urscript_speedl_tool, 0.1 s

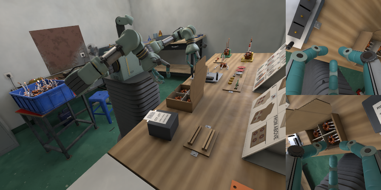R 66 249 638, 52 85 12, -85 51 9, 29, tips 0 -23 146, 19 11 146, -19 11 146. L 338 320 988, 7 93 -35, 35 -35 -87, 25, tips 0 20 147, 18 -10 146, -18 -10 147. Base. Camera 472, -7 46 89, 99 16 0

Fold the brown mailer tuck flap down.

speedl(in_tool([-0.041, -0.217, 0.005, 0.32, -0.39, -0.46]), a=5) # right
rq_move(203) # right
set_thumb([0.000, 0.000, 0.000]) # right
set_index([0.000, 0.000, 0.000]) # right
set_middle([0.000, 0.000, 0.000]) # right
speedl(in_tool([0.000, 0.000, 0.000, 0.00, 0.00, 0.00]), a=5) # left
rq_move(209) # left
set_thumb([0.000, 0.000, 0.000]) # left
set_index([0.000, 0.000, 0.000]) # left
set_middle([0.000, 0.000, 0.000]) # left
set_base([0.000, 0.000, 0.00])
